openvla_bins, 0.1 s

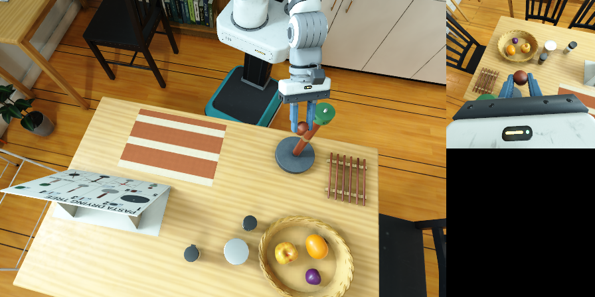R 203 -58 644, 10 88 47, -99 13 -4, 29. Base. Camera 1719, -2 -38 -93

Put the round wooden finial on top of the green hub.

141 117 127 128 125 123 0 128 128 128
